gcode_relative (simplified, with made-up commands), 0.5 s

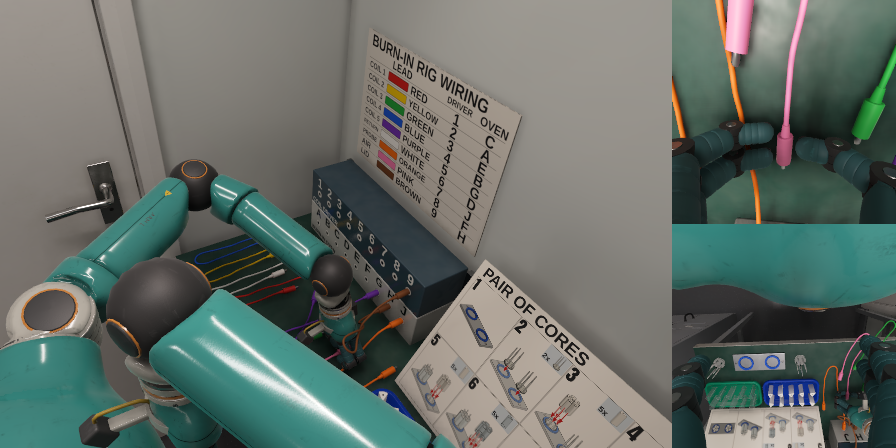R 197 -63 326, 1 0 -100, 0 100 0, 126, tips 0 -75 146, 12 74 147, -12 74 147. L 529 155 5, 14 -4 -99, -1 100 -4, 17, tips 0 18 130, 12 -16 130, -12 -16 131. Base. Camera 169 -317 840, 43 63 -64, 85 -52 6

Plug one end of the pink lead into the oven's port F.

T2 G91 G1 X0.4 Y-0.2 Z-5.5 A0.0 B0.0 C0.0 S16.1
T2 M100 (thumb) 0.0 -2.1 -0.2
T2 M100 (index) 0.0 1.2 0.3
T2 M100 (middle) 0.0 1.4 0.0
